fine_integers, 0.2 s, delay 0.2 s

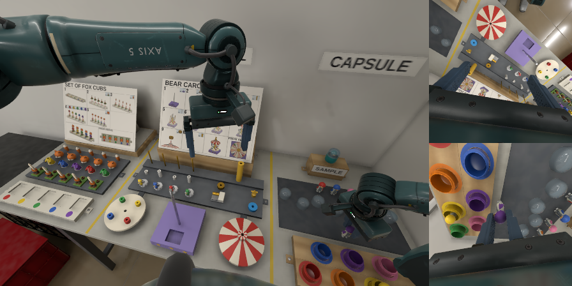R 276 -451 102, 0 -25 -97, 100 -2 0, 22. L 410 -77 361, 0 0 -100, 0 100 0, 110. Base. Head -10 40. Camera 113 -15 628, 75 -13 -64, -17 -98 0
27639,-45117,10165,21038,20659,-2691,2210,40954,-7655,36073,6,-31405,5,11000,0,0,0,-1742,6981

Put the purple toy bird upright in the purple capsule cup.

22379,-45254,9629,20522,21175,-2672,1724,40939,-7653,36084,4,-31416,1,11000,0,0,0,-1762,6979
